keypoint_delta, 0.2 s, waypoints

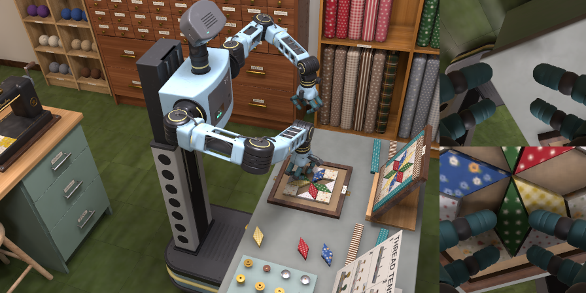R 193 1223 1242, 0 100 0, -71 0 -71, 23, tips 19 -20 109, 19 20 109, -19 20 109, -19 -20 109. L 259 1165 1572, 0 100 0, 71 0 -71, 30, tips 19 23 109, 19 -23 109, -19 -23 109, -19 24 110. Base. Camera 1250, -6 64 76, 100 10 0

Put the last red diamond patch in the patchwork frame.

R498480474505499501494499497t500498500i500503500m500503500r500496500 L500500500503500497497500503t500500500i500500500m500500500r500500500 B500500500
